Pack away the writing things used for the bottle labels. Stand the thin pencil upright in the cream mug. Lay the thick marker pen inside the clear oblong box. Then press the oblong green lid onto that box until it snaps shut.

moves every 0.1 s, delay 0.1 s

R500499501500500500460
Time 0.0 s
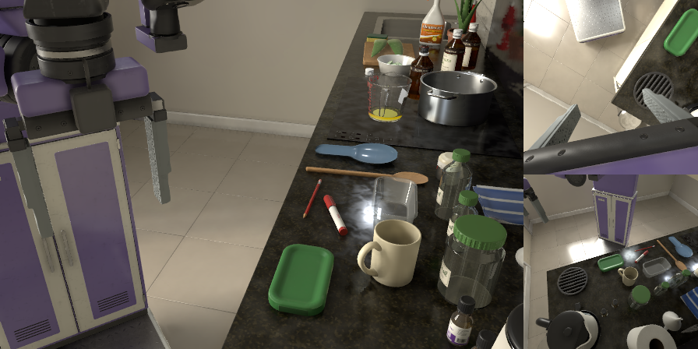C529 R461569356500600500587500550110e377517353

R503499507500501500460
R509500518501503501460
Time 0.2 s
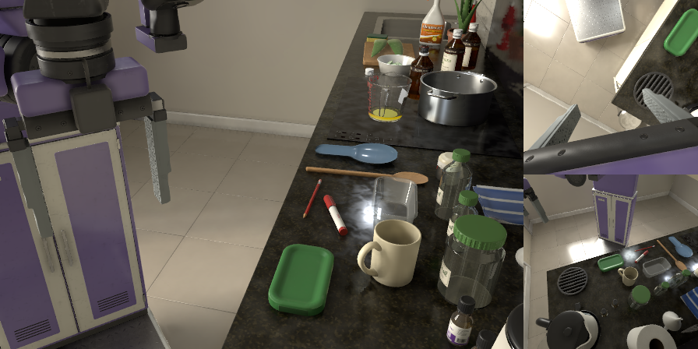C529 R461569357500600500587500550097e378517353

R516503530503505501460
R521506540504507502460
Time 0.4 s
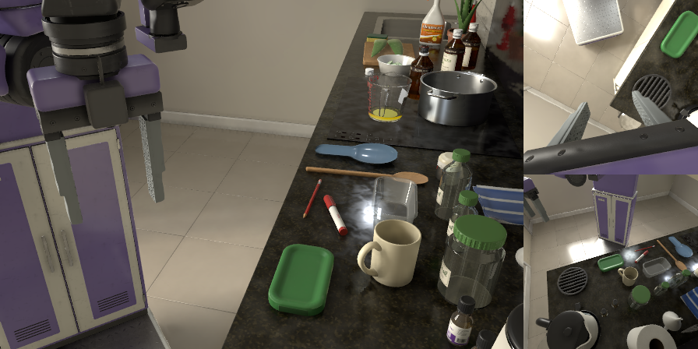C529 R464569362499600501588500547070e380516352

R523509544504508502460e534504489
R525512546504508501500e537508489
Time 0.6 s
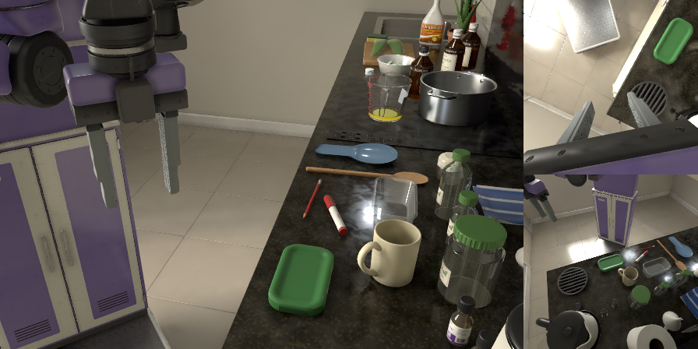C529 R470572374497600505591500541038e390515350

R525515546504508501500e540512489
R524516546504509501500e542515490
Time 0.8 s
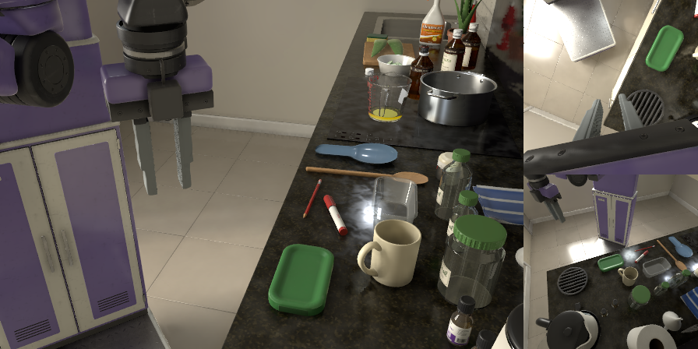C529 R474575381497600507593500536030e394516349

R524518545505509501500
R524520544505508501500
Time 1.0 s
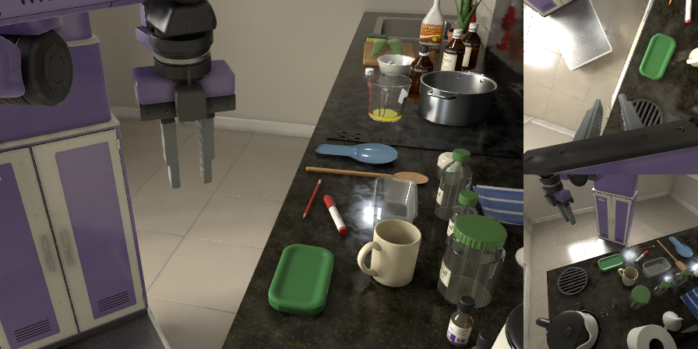C529 R481580394496599511596500528030e408519347

R523521543505508500500
R523522543505509500500
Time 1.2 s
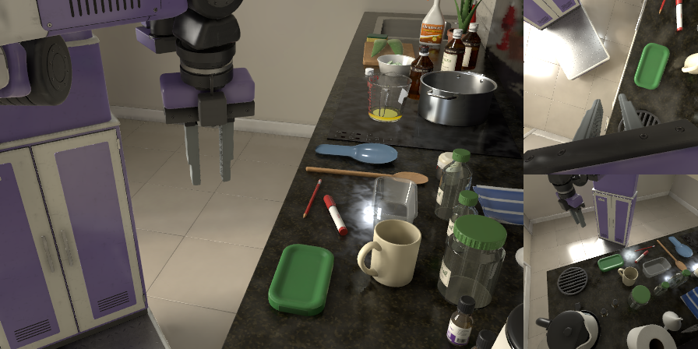C529 R486585404496599515598500522030e417520347

R523523543504509500500
R524523543504508500500
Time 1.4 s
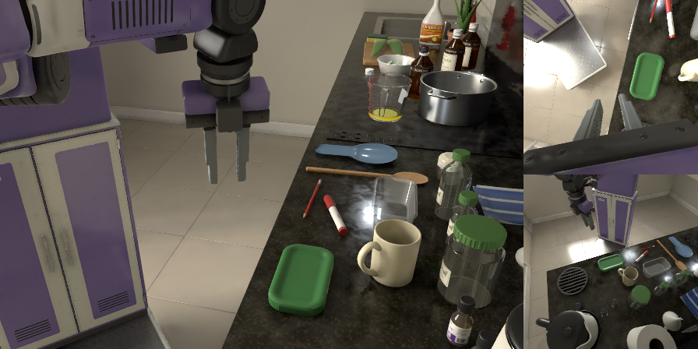C529 R490589411496598518599501517030e422520347

R523524542505508500500
R523525541505509499500
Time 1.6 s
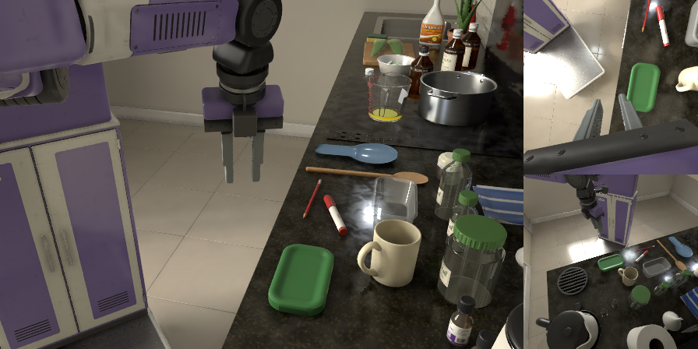C529 R495595421497598521599501511030e431522349

R523525541505509499500
R523525541505508499500
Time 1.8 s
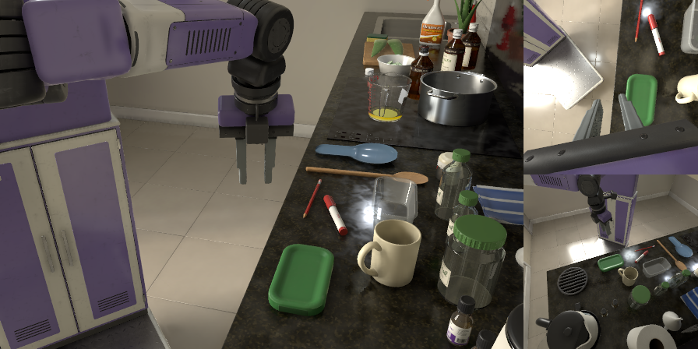C529 R501602432499597525600501502030e445526352

R524525541505508499500
R523526540504509499500
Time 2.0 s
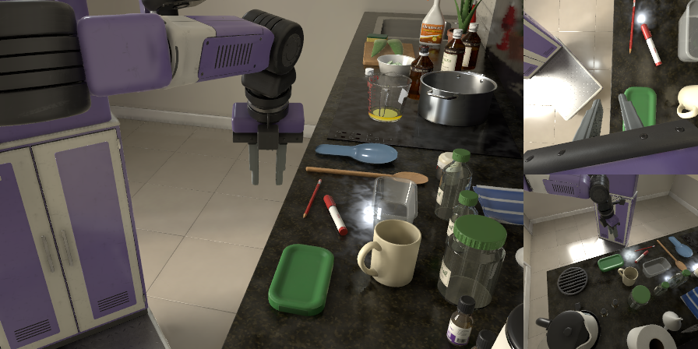C529 R506608442500596529600501496030e454529356

R523526540504509498500
R523526540505508498500
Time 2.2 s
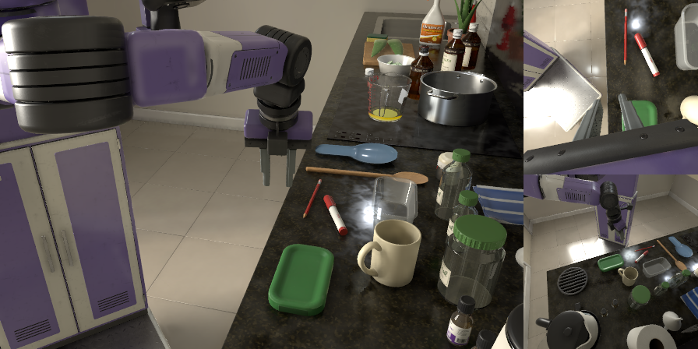C529 R511614451503595531599501490030e462533360

R524526540505509498500
R524526540504509498500
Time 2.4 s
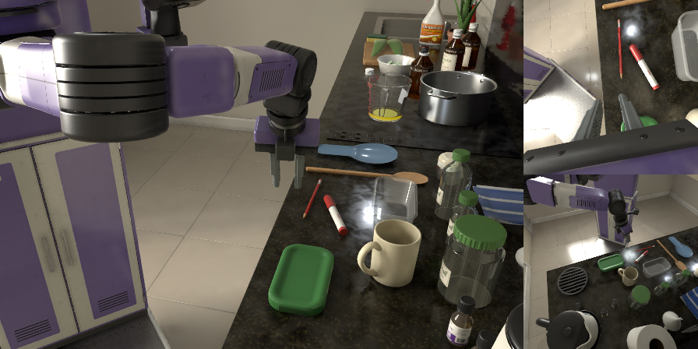C529 R515619457504594534599501485030e466535362

R523525538504508498500
R522524536504508498500
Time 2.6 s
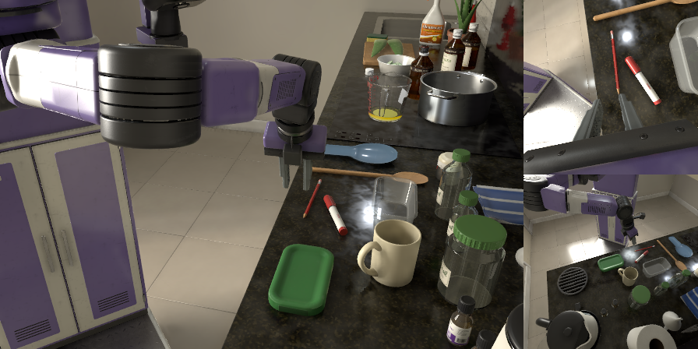C529 R521627469508593537597501477030e476542371

R519520531504507498500
R514514524503505498500
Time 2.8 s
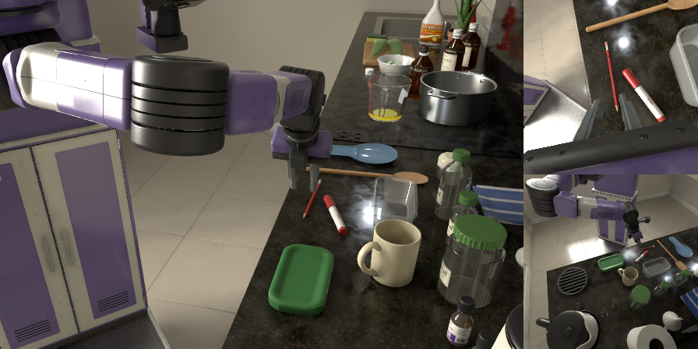C529 R524631475510592539596501473030e479544374

R509507514502503498500
hold
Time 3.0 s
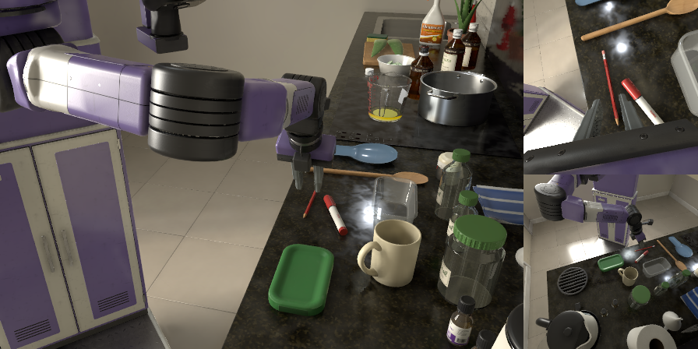C529 R527633480512591540595501470030e483548377

hold
hold
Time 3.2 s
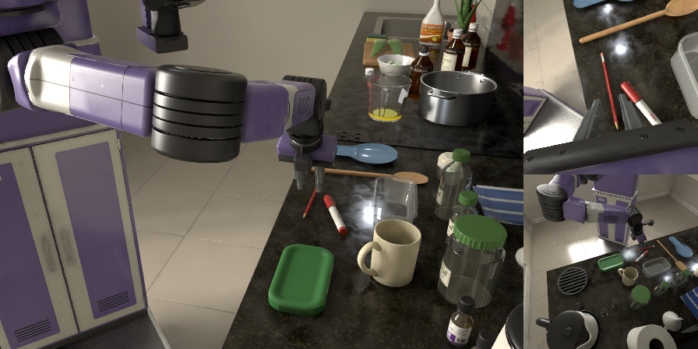C529 R528634480513590541595500469030e483549378

hold
R499499500
R499502500
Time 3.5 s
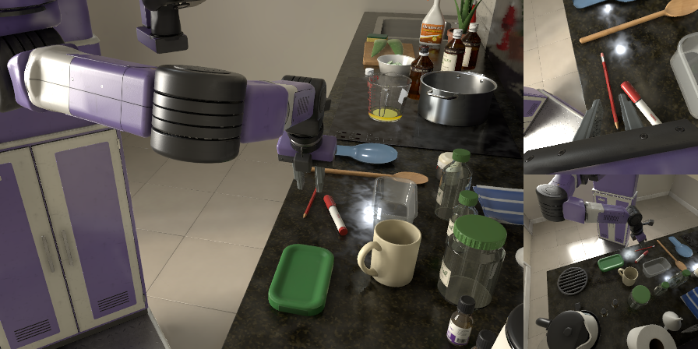C529 R528634480513590541595500469030e483549378

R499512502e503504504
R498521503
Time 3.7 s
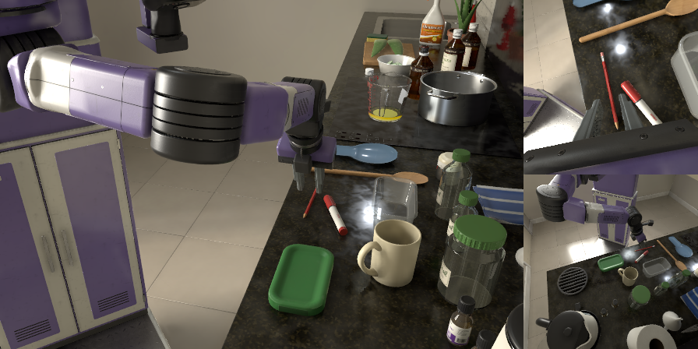C529 R528637480513590541595500469030e484550379

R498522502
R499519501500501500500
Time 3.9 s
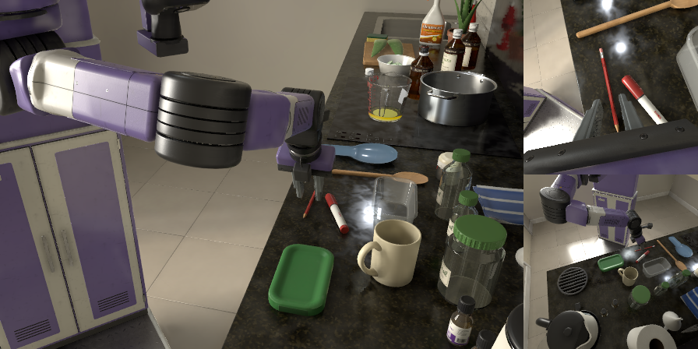C529 R528641481513590541595500469030e484551379

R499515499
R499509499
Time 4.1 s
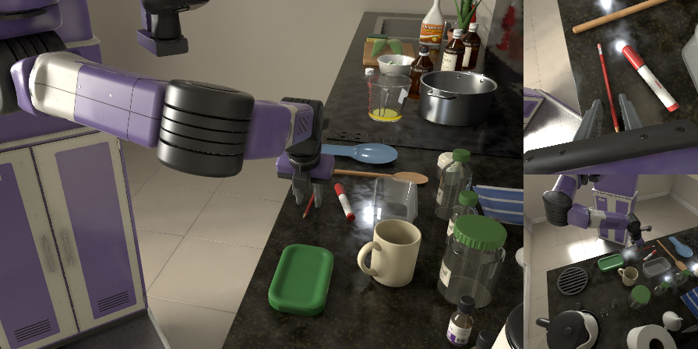C529 R528646481513591540595500469030e485555380

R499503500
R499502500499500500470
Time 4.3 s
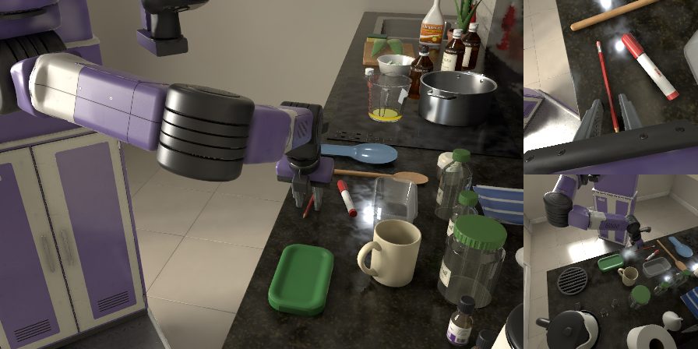C529 R528646481513590541595500469030e485556380

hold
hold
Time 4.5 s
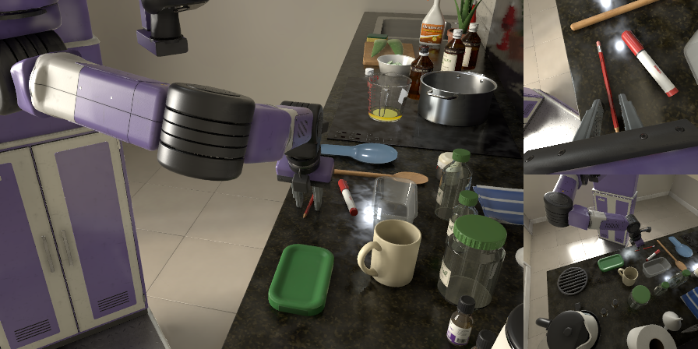C529 R528646481513591540595500469028e485555380

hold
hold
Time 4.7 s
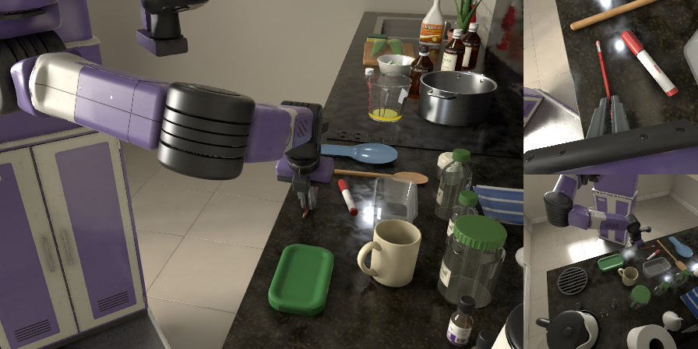C529 R528646481513591540595500469006e485555380

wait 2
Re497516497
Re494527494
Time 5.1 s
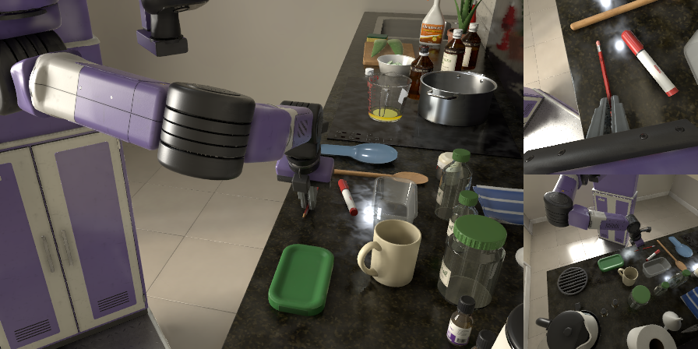C529 R528646481513591540595500469006e485555380

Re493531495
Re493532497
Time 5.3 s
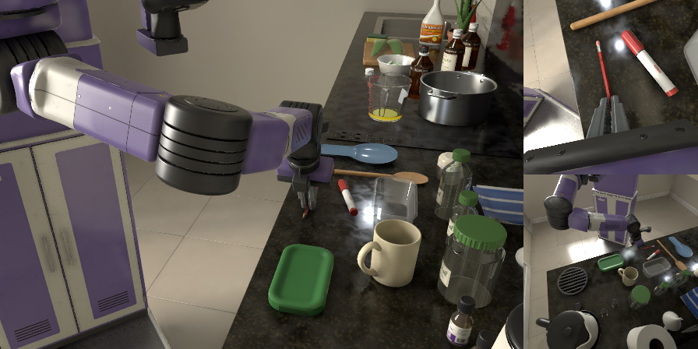C529 R528646481513591540595500469006e484561379

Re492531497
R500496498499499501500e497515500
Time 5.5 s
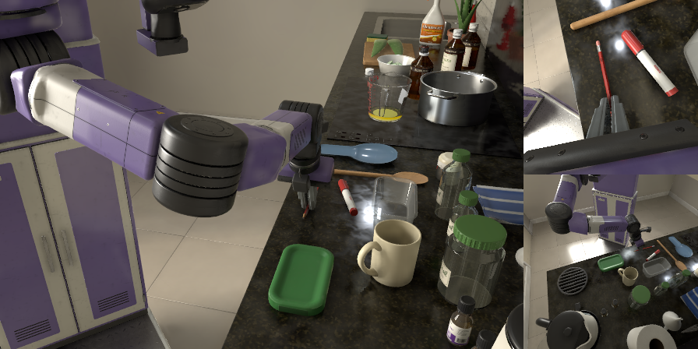C529 R528646480513591540595500469006e481570378

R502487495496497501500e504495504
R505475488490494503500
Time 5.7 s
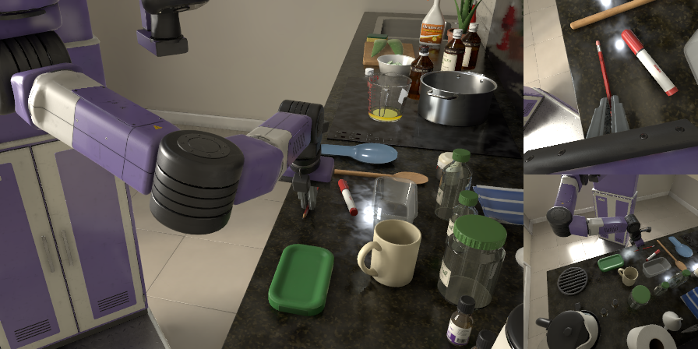C529 R528645480512592539595500470006e482569378

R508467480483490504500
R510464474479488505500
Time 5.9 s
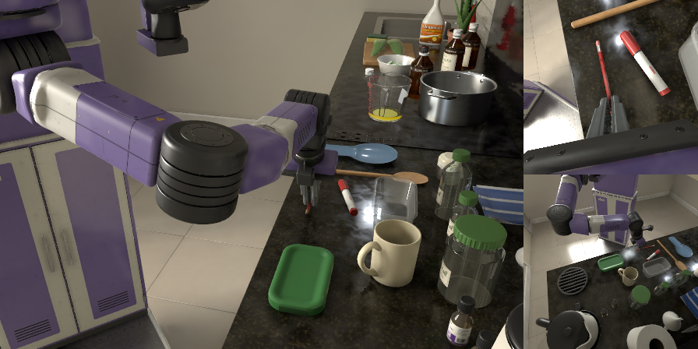C529 R529641478509594533596500473006e484566380

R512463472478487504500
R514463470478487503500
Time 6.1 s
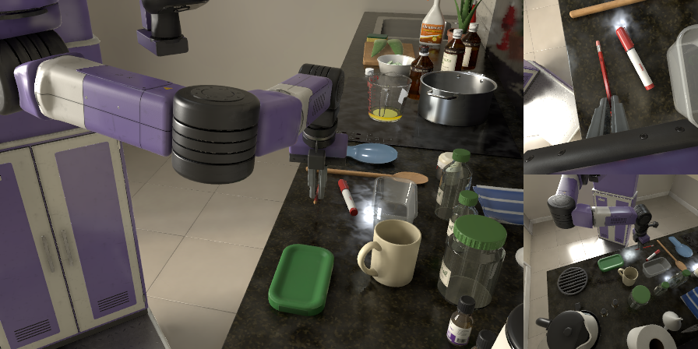C529 R532633472504598519598500482006e488555385

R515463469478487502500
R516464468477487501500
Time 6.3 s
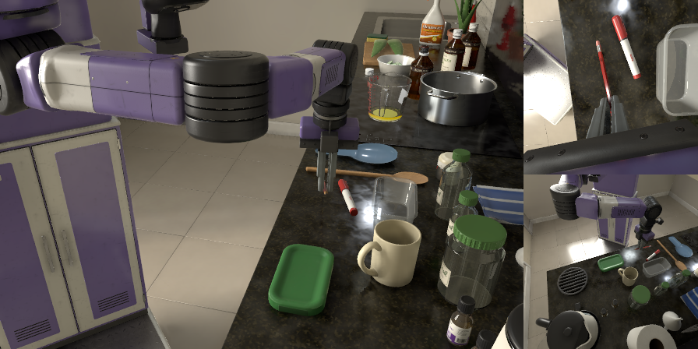C529 R536623464500600499600500495006e492541394

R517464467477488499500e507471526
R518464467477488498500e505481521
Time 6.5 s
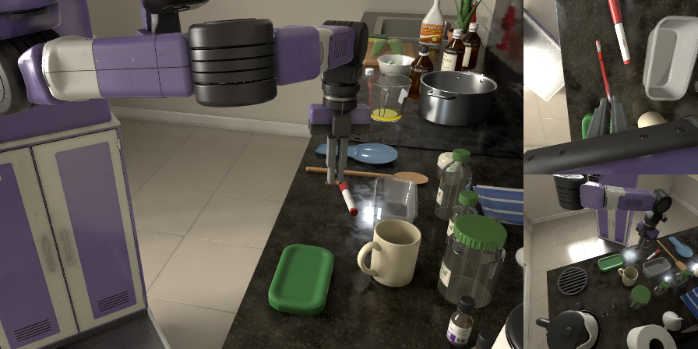C529 R539618458500599486600500503006e493537397

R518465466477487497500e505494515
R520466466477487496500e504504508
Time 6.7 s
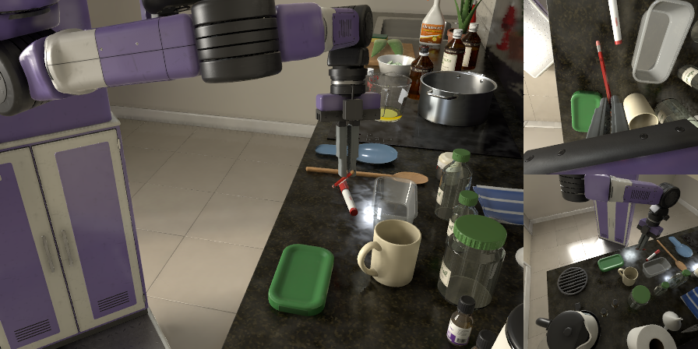C529 R544608449505594465599500514006e494533402

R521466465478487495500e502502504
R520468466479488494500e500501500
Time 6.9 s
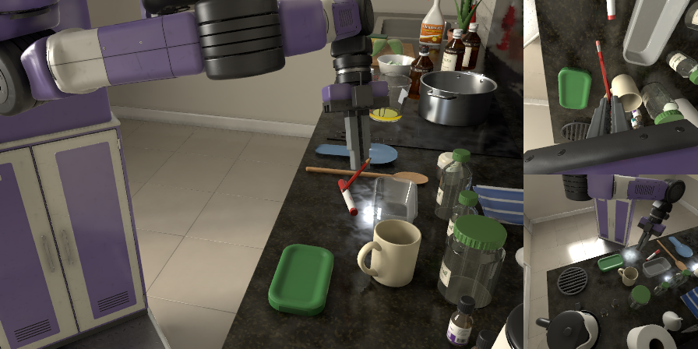C529 R549601442512587451597500524006e495533403

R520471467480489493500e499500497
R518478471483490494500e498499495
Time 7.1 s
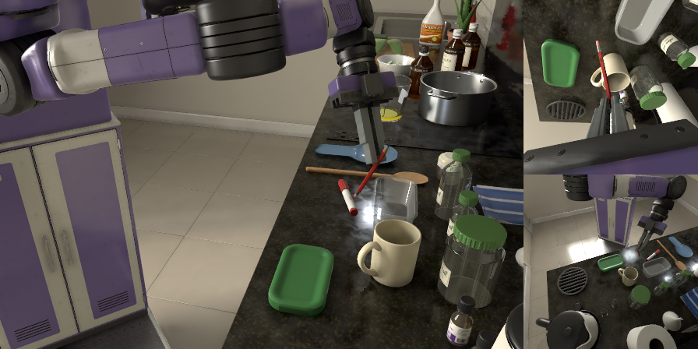C529 R554594434521577440594500533006e495534403

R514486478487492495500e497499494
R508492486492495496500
